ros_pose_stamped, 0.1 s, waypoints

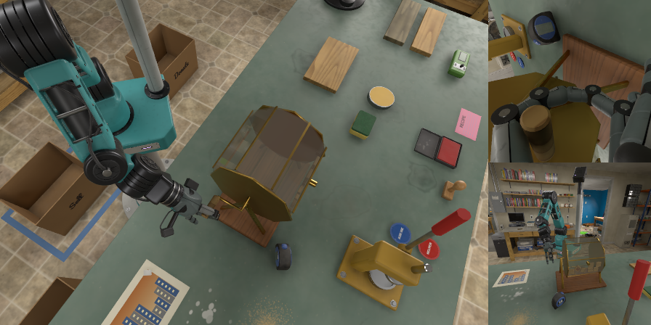R 473 265 146, 39 60 -69, -42 -55 -72, 0, tips 0 -8 107, 19 73 119, 0 2 108, -19 67 121. Camera 660 259 875, -40 15 -90, 26 96 5
pose: {position: {x: 0.4729, y: 0.2650, z: 0.1462}, orientation: {x: -0.875, y: 0.285, z: -0.101, w: 0.377}}
gripper: {position: 0.0000}
thumb: {thumb_x: 0.0000, thumb_y: -0.0080, thumb_z: 0.1073}
index: {index_x: 0.0193, index_y: 0.0729, index_z: 0.1186}
middle: {middle_x: 0.0000, middle_y: 0.0018, middle_z: 0.1085}
ring: {ring_x: -0.0193, ring_y: 0.0667, ring_z: 0.1208}

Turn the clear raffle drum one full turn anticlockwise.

pose: {position: {x: 0.5001, y: 0.2887, z: 0.0962}, orientation: {x: -0.875, y: 0.285, z: -0.101, w: 0.378}}
gripper: {position: 0.0001}
thumb: {thumb_x: 0.0000, thumb_y: -0.0070, thumb_z: 0.1063}
index: {index_x: 0.0193, index_y: 0.0742, index_z: 0.1175}
middle: {middle_x: 0.0000, middle_y: 0.0009, middle_z: 0.1076}
ring: {ring_x: -0.0193, ring_y: 0.0735, ring_z: 0.1174}
